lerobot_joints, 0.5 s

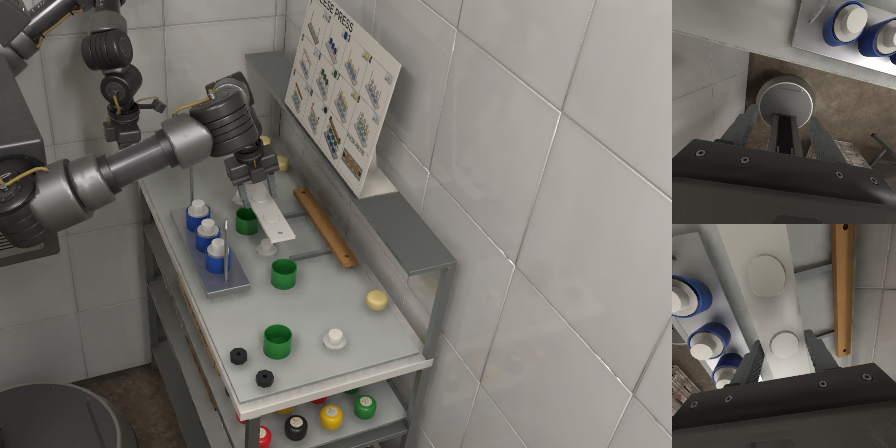R joints 112 11 -114 92 -68 9 -95, 592 -109 146, 22 -2 -98, 97 -8 22, 56. L joints 124 9 -104 134 -60 19 32, 342 70 182, 0 0 -100, -7 -100 0, 70. Torso joints 719. Base. Camera -50 -1458 1219, 43 67 -60, 88 -47 9
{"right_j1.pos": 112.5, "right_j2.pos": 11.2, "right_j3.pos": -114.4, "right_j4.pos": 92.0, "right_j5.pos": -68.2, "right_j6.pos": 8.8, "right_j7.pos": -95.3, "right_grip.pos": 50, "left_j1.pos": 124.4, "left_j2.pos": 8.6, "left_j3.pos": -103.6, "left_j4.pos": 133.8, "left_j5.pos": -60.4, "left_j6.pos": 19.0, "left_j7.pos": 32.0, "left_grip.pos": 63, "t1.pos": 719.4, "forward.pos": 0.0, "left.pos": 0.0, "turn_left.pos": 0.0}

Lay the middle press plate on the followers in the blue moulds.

{"right_j1.pos": 124.9, "right_j2.pos": 13.0, "right_j3.pos": -109.7, "right_j4.pos": 110.3, "right_j5.pos": -69.9, "right_j6.pos": 16.2, "right_j7.pos": -79.5, "right_grip.pos": 41, "left_j1.pos": 124.3, "left_j2.pos": 8.5, "left_j3.pos": -103.7, "left_j4.pos": 133.8, "left_j5.pos": -60.4, "left_j6.pos": 18.9, "left_j7.pos": 32.0, "left_grip.pos": 63, "t1.pos": 720.3, "forward.pos": 0.0, "left.pos": 0.0, "turn_left.pos": 0.0}
